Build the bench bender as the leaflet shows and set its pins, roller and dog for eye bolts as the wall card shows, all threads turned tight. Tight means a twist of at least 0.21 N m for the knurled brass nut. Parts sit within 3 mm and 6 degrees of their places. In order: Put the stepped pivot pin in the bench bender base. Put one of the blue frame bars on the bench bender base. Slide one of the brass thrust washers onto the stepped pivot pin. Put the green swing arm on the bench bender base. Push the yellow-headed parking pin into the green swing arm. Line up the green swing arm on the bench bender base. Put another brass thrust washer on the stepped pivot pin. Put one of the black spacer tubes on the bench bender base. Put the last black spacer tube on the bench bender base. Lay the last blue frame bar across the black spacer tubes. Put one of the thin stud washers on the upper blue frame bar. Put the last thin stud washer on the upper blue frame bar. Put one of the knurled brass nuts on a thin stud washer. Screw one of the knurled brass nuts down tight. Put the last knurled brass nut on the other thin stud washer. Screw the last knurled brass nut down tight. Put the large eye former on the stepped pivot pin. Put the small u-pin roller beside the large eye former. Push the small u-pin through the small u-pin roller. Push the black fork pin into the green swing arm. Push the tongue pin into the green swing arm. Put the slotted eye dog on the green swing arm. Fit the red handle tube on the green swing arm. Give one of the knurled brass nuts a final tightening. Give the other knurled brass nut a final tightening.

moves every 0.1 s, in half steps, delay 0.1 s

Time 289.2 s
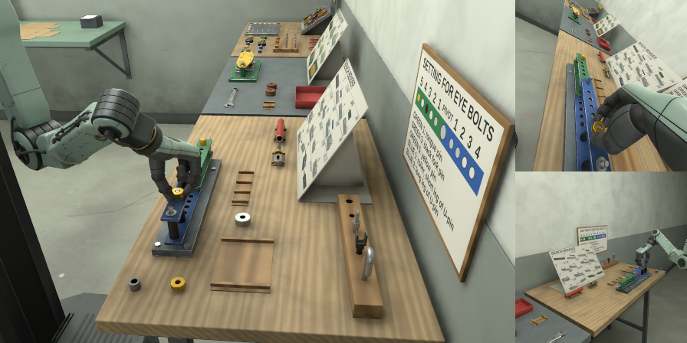C530 R449629450500600500566500575020t519536649i531576650m508575649r487550570e370609469

R501498504499532498500
R501498502500534500500
R503498501500534500500
R503498501499532498500
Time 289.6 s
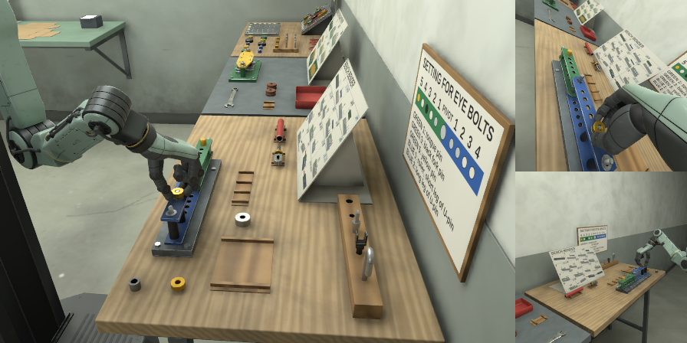C530 R449629450500600500582500557020t519536649i531575650m508575649r487551568e364610474

R503498501499532498500
R503498503500534500500
R503498503500534500500
R503498501499534498500
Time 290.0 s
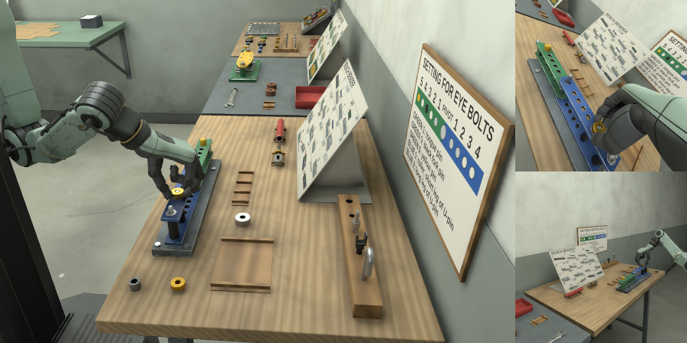C530 R449629450500600500593500537020t519536649i531575650m508575649r487551568e360611477

R503498501499534498500
R503498501499534498500
R503498501499532498500
R503498501499532498500i497482493r500501499
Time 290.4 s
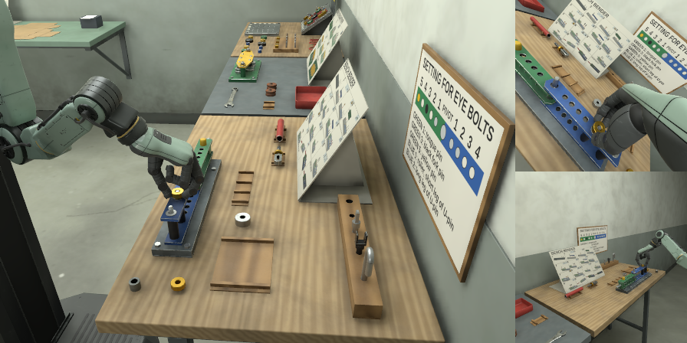C530 R449629450500600500600500509020t518536649i531575650m508575649r487551568e353611481

R503498501500534500500
R503498501500534500500
R503498501499534498500
R503498501499532498500
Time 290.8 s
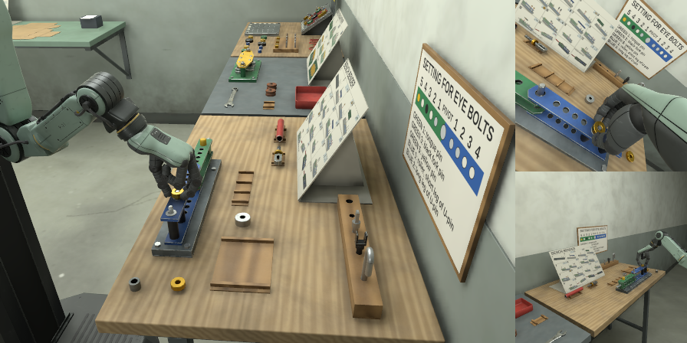C530 R449630450500600500599500484020t517536648i531575650m508575649r487552567e349611483

R503498501500524500500t509539484
R503498501500516500500
R502498499499512498500
R502498499499512498500
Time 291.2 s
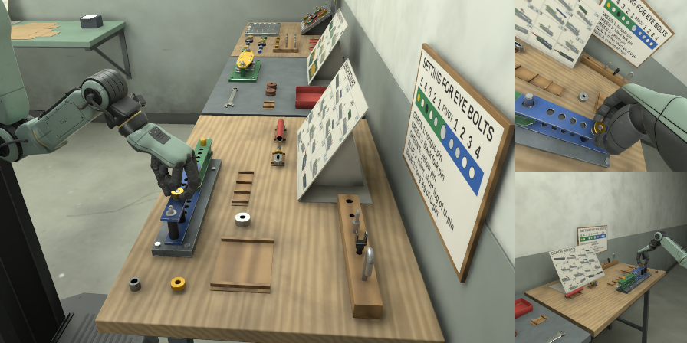C530 R449630450500600500595500468020t516536648i531574649m508576650r487552567e347611484

R503498501498512501500t511539483m499482492
R503498501498512501500
R502498499500520500500
R502498499502528499500
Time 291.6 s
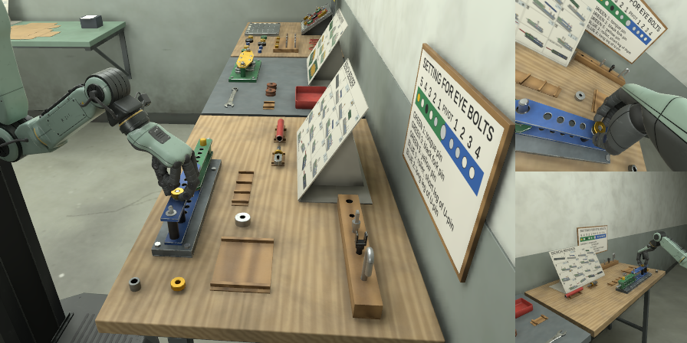C530 R449630450500600499591500459020t516537648i531575650m508576650r487552567e347611484

R503498501500524500500
R503498501500516500500t512539483i497482493
R502498499499514498500
R502498499499512498500
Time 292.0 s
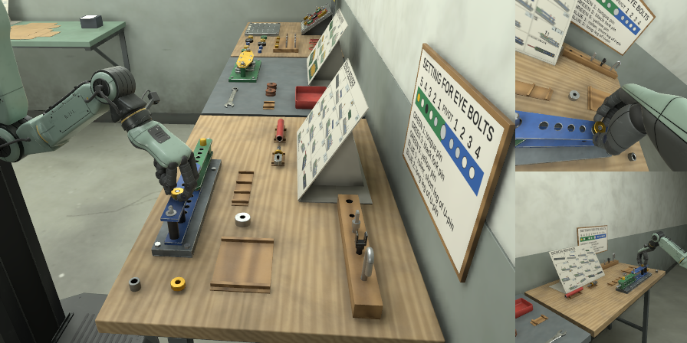C530 R449630451500600500585500447019t516537648i531575650m508576650r487552567e347611483

R504498501500512500500
R504498501500514500500
R504498501500522500500t514539484
R504498501500528500500
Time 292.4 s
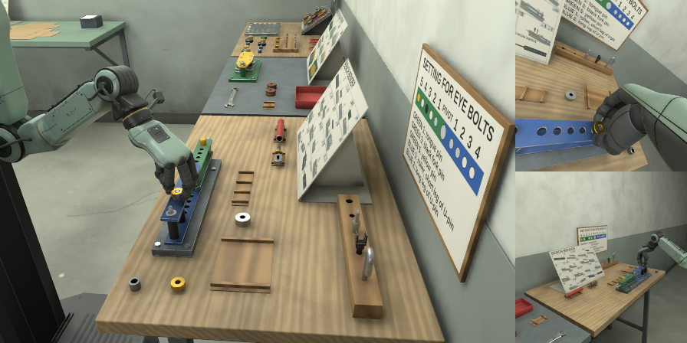C530 R449630451501600500578499438019t516537648i532574649m508576650r487552567e348611483

R503498501500524500500
R502498499500518500500
R502498499500514500500
R500500500500494500500
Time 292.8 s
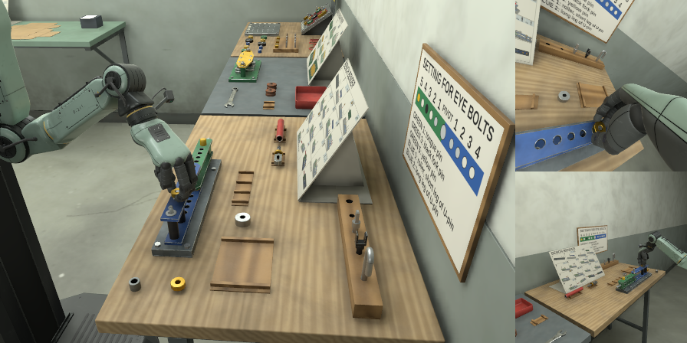C530 R449630451500600500567500426020t518536649i532574649m508576650r487552567e350611482

hold
hold
hold
hold
R502498499500516500500
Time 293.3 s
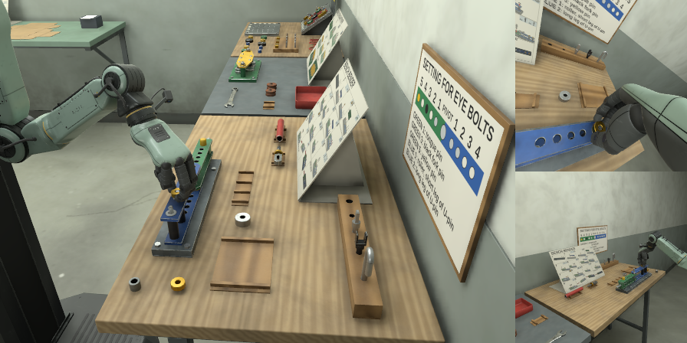C530 R449630451500600500571500429019t520537649i532574649m508576650r487552567e349611482

R502498499500530500500
R502498499500534500500
R502498499500532500500
R502498499500520500500
